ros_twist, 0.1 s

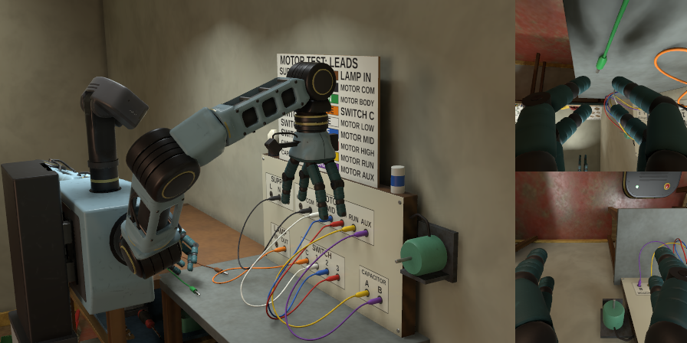R 320 -419 384, 0 0 -100, 0 100 0, 112, tips 19 -66 131, 19 66 131, -19 66 131, -19 -66 131. L 315 235 69, 13 -76 -64, 99 17 0, 22, tips 19 19 131, 19 -19 131, -19 -19 131, -19 19 131. Base. Camera -310 -1424 691, 45 87 -20, 89 -46 -3

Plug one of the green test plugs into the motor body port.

right_twist: {linear: {x: 0.000, y: 0.000, z: 0.000}, angular: {x: 0.00, y: 0.00, z: 0.00}}
right_gripper: {position: 0.112}
right_thumb: {thumb_x: 0.000, thumb_y: 0.000, thumb_z: 0.000}
right_index: {index_x: 0.000, index_y: 0.000, index_z: 0.000}
right_middle: {middle_x: 0.000, middle_y: 0.000, middle_z: 0.000}
right_ring: {ring_x: 0.000, ring_y: 0.000, ring_z: 0.000}
left_twist: {linear: {x: 0.000, y: 0.000, z: 0.000}, angular: {x: 0.00, y: 0.00, z: 0.00}}
left_gripper: {position: 0.022}
left_thumb: {thumb_x: 0.000, thumb_y: 0.000, thumb_z: 0.000}
left_index: {index_x: 0.000, index_y: 0.000, index_z: 0.000}
left_middle: {middle_x: 0.000, middle_y: 0.000, middle_z: 0.000}
left_ring: {ring_x: 0.000, ring_y: 0.000, ring_z: 0.000}
cmd_vel: {linear: {x: 0.000, y: 0.000}, angular: {z: 0.00}}
